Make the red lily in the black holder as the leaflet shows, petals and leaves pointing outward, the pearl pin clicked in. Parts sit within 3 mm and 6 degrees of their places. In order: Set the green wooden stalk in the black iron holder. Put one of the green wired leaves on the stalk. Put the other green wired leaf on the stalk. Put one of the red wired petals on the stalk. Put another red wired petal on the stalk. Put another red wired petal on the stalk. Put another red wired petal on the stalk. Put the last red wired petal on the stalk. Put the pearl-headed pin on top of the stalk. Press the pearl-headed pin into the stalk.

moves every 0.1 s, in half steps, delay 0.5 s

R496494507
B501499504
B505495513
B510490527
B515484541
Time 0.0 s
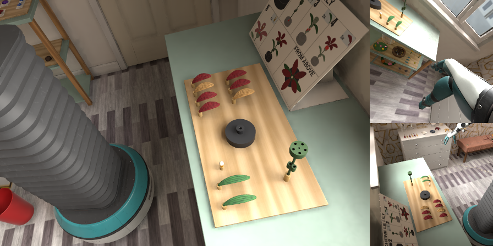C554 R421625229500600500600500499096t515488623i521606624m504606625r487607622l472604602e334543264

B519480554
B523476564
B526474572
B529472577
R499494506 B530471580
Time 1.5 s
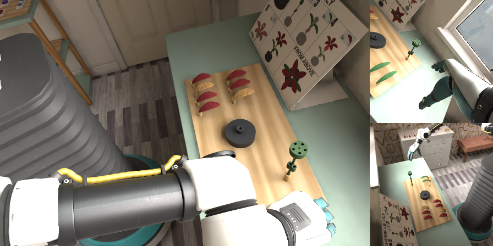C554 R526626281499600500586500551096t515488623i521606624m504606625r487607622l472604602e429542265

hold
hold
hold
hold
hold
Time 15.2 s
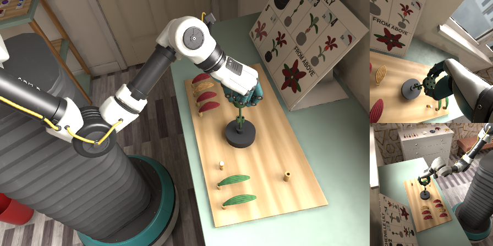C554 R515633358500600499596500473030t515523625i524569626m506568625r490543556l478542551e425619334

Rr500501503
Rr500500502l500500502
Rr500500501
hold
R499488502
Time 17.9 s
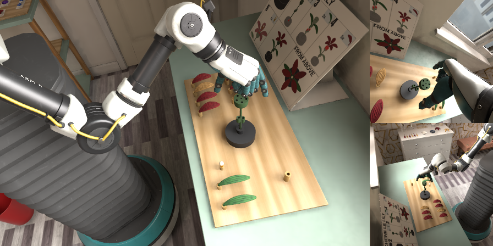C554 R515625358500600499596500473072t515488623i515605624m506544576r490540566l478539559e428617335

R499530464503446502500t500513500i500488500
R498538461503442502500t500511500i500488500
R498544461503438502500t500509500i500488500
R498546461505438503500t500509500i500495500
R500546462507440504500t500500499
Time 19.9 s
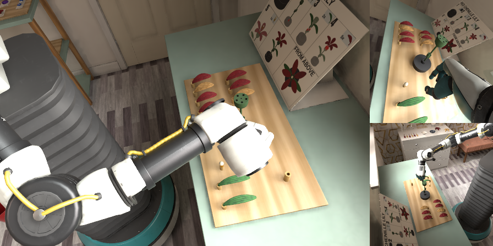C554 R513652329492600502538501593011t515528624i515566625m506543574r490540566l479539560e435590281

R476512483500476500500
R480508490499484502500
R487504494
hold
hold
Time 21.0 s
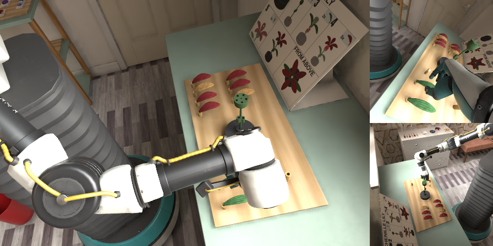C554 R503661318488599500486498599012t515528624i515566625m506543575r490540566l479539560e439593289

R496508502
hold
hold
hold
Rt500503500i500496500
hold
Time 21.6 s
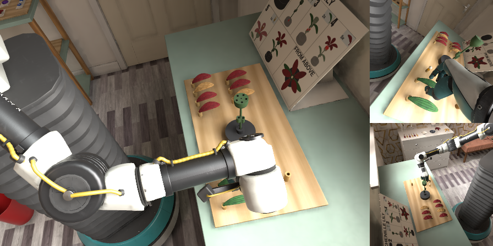C554 R504666318489599501486497599012t515528624i515566625m506543575r490540566l479539560e440595292

Rt500503501i501495500
Rt500503501
Rt500499500i500499500
Rt500501499i500498499m500500498r500500499l500500499
Rm500500497r500500498l500500498
Rt500504499i500496499r500500497
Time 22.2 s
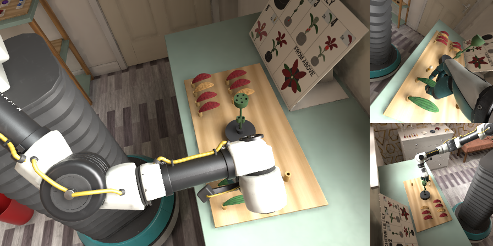C554 R504666318489599501486498599008t515530624i515563625m506543575r490540566l479539560e440595292

Rm500500498l501501498
Rr500501498
Rm500500499
hold
R499490502
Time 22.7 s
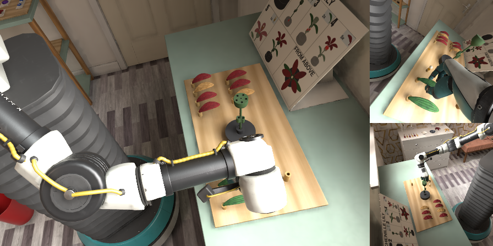C554 R503666318489599501486498599007t515530624i516561625m506543572r490540564l478539558e440595292

R499478502
R497466501
R497464501
R497472501
R497484501
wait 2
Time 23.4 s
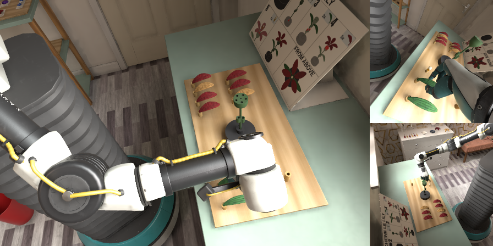C554 R504664318489599501486498599006t515531624i516561625m506544571r490541562l479540557e440595291

hold
hold
R503482511500508500500
R509468520498516499500
R514458530497528501500
R514460539496538502500
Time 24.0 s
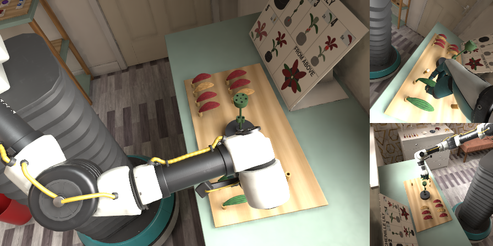C554 R504660318489599501486498599006t515531624i516561625m506544571r490541562l479540557e439592287

R514462542494548501500
R512468538494550499500
R510474534496550500500
R506478532496550500500
R504480528496546500500
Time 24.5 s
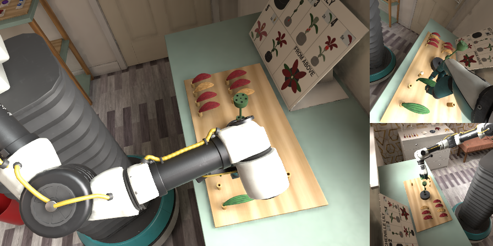C554 R506654322489599501500499600006t515531624i516560625m506544571r490541562l479540557e438590285

R502482527497544498500
R501484524497544498500
R500486523497546498500
R501486522497546498500
R500488523497548498500
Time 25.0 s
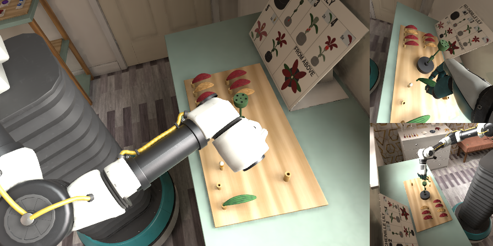C554 R509648331489599501542504591006t515531624i516560625m506544571r490541562l479540557e434586277

R498488522497552498500
R497488524495558497500
R497486524495564497500
R494486525496566495500
R494486525496568495500
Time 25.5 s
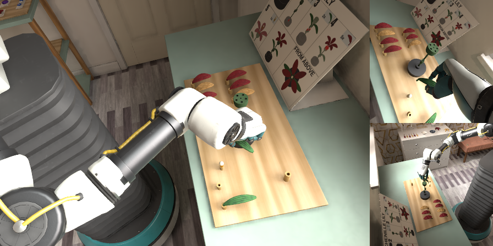C554 R510644337491600502573506568006t515531624i516560625m506544571r490541562l479540557e430587275

R494490522498570496500
R493490524498570496500
R492490521498570496500
R490490520499568497500
R490492520500568496500
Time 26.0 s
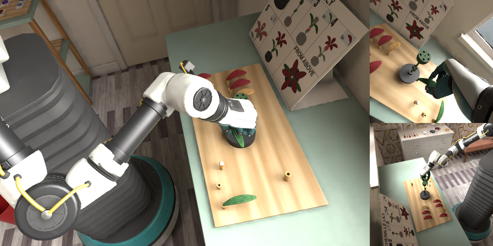C554 R509642342495600503598504521006t515531624i516560625m506544571r490541562l479540557e423604287

R491492518502564497500
R491494518501558498500
R492494514503548499500
R494496513503540499500
R498498511501528498500
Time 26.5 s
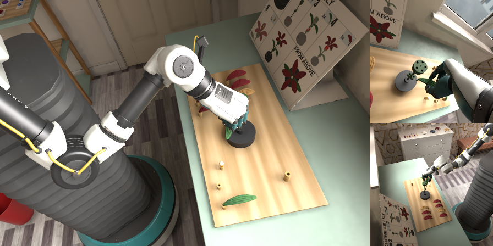C554 R508639347501600505592501461006t515531624i516560625m506544571r490541562l479540557e418620316

R501498510501518498500
R499498506500510500500
hold
hold
hold
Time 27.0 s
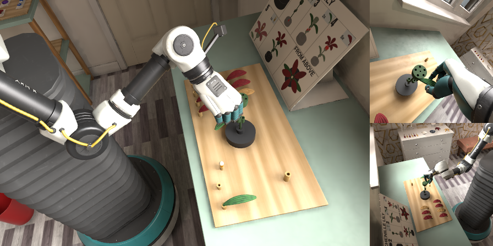C554 R506638351506600506566501425006t515531624i516560625m506544571r490541562l479540557e419621335

hold
R499502502
R501508503
R501510503501500503500
R499506502
R499508502500500500500
R497512501
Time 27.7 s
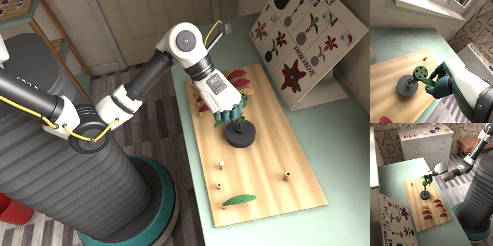C554 R507639351506600505561501421006t515531624i516560625m506544571r490541562l479540557e420621338

R497514501
R497512501
R499508502
R497506501
hold
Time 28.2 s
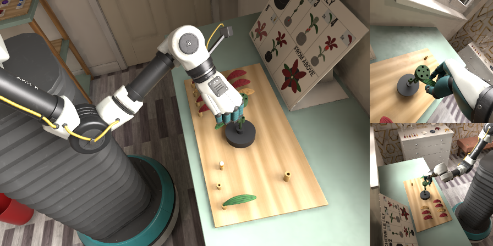C554 R507641352505600506561501421006t515531624i516560625m506544571r490541562l479540557e420621338

hold
hold
hold
hold
Rt501502500i500499500
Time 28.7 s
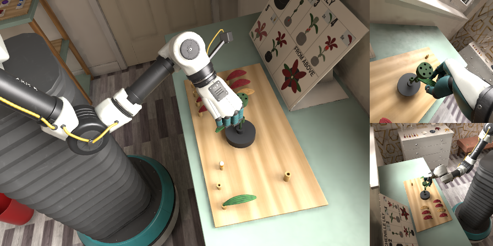C554 R507645352505600506561501421006t515531624i516560625m506544571r490541562l479540557e419621338

Rt499500500i500499500
Rt500498500i500502500
Rt500497500i500503500
hold
Rt500499500i499503500m500500501r500500501l500500501
Rm500500502r500500502
Rm500500502l500500502
